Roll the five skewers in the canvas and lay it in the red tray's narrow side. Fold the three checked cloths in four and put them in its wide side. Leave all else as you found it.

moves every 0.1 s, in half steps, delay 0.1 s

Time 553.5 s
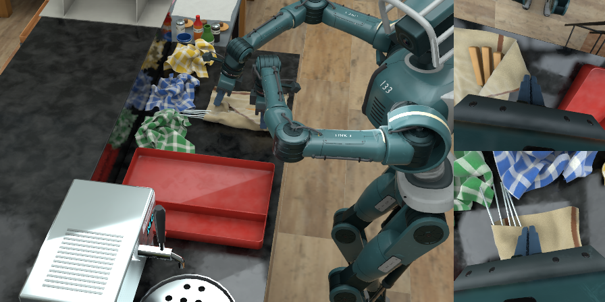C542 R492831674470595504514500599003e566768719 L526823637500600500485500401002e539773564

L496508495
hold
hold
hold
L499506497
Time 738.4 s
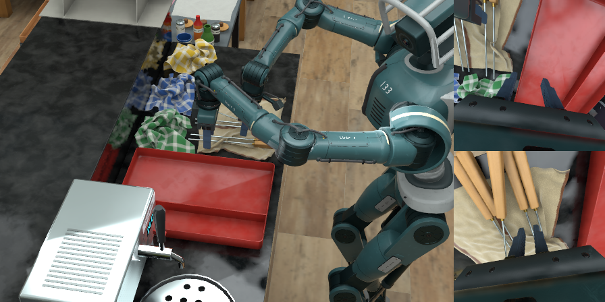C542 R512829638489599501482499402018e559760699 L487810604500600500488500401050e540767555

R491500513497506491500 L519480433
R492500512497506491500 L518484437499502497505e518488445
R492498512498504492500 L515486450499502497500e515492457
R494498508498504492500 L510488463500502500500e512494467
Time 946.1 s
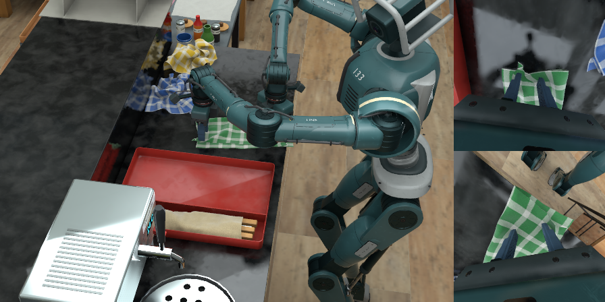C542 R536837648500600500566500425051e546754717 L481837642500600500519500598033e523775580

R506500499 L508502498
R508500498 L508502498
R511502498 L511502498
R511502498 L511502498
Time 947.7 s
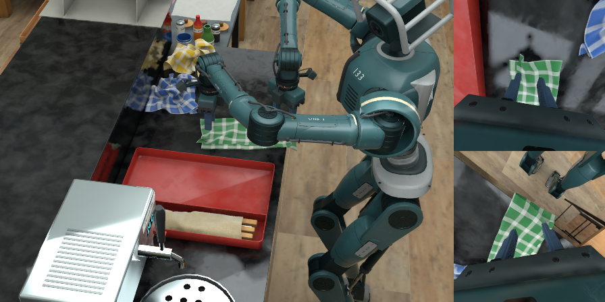C542 R543823647500600500566500425051e549746718 L486823640500600500519500598033e523769575

L500496500
hold
hold
B499500500
B491500500
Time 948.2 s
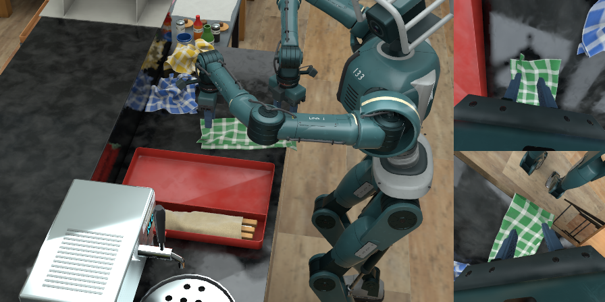C542 R543822647500600500566500425051e550745719 L486822640500600500519500598033e523768575

B477500499
B462499499
B451498499
B447498498
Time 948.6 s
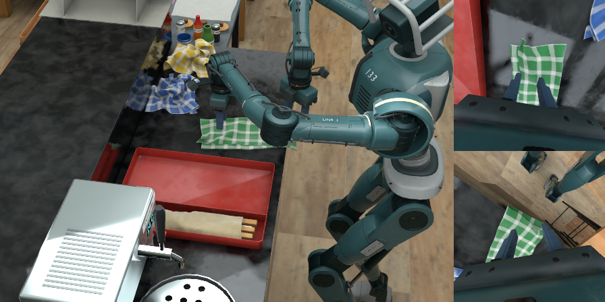C542 R555822645500600500566500425051e559745718 L498822639500600500519500598033e532768574

B451499498
B460499499
B474499500
hold
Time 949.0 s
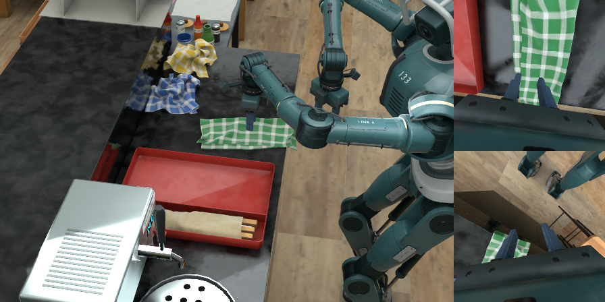C542 R576822643500600500566500425051e581745715 L519822637500600500520500598033e553768572

hold
hold
hold
hold
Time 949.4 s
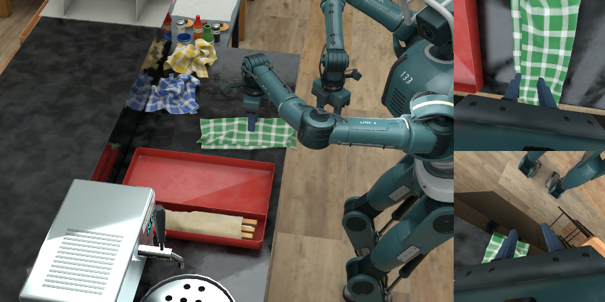C542 R575822643500600500566500425051e583745715 L518822637500600500520500598033e555768572

hold
hold
R500498500 L500498500
R500488500e500488500 L500488500e500488500
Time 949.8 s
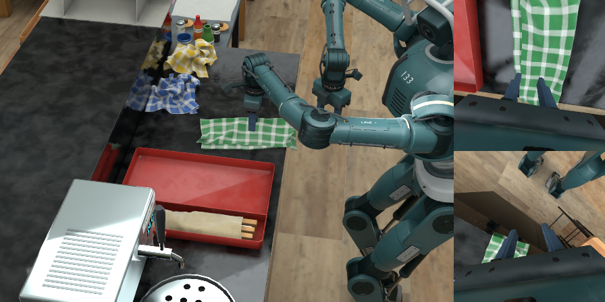C542 R576822643500600500566500425051e583745715 L519822637500600500520500598033e555768572

R500472500e500472500 L500472500e500472500
R500458500e500460500 L500458500e500460500
R500450500e502456501 L500450500e500454500
R500450500e502454501 L500450500e500454500
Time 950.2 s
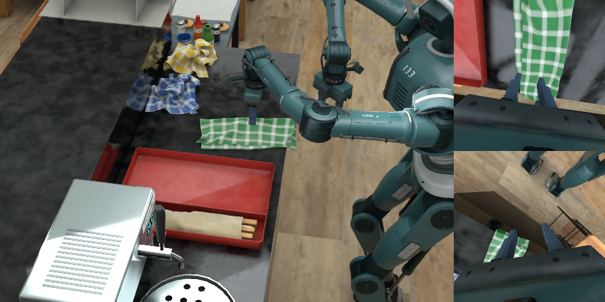C542 R576815643500600500566500425051e583740715 L519815637500600500520500598033e555763572

R500454500e500456500 L500454500e500456500
R500462500e498458499 L500460500e500458500
R500474500e497464498 L500474500e500466500
L500490500
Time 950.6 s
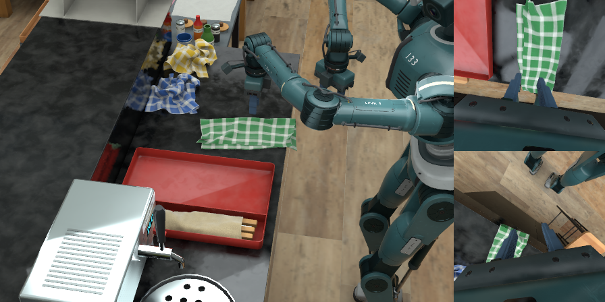C542 R576805643500600500566500425051e583730715 L519805637500600500520500598033e556753572

R500498500
hold
hold
hold
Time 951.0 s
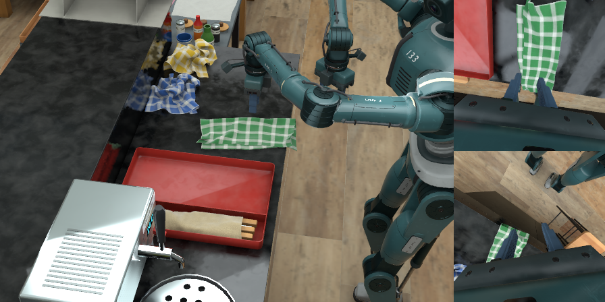C542 R576805643500600500566500425051e583727715 L519805637500600500520500598033e555751572

R497504505503494509500 L507502497509492504503
R493508510505490518500 L512504493517484507506
R494508513506488519500 L516506491522482507500
R492510516508488520503 L518506491522482507500
